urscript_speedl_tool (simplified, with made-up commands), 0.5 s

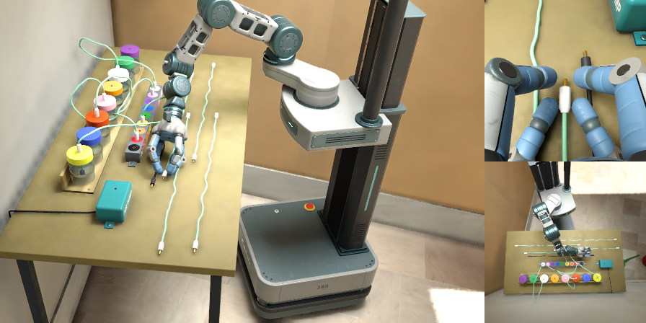R -169 1022 1272, -7 60 -80, -67 56 48, 29, tips 0 -25 158, 25 0 157, 0 24 157, -24 0 157. Base. Camera 1049, 4 61 79, 100 -6 0

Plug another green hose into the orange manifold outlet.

speedl(in_tool([-0.002, 0.003, 0.004, 0.00, 0.00, 0.00]), a=5)
rq_move(240)
set_thumb([0.000, 0.021, -0.006])
set_index([-0.026, 0.000, -0.008])
set_middle([0.000, -0.037, -0.011])
set_ring([0.033, 0.000, -0.011])
set_base([0.000, 0.000, 0.000])
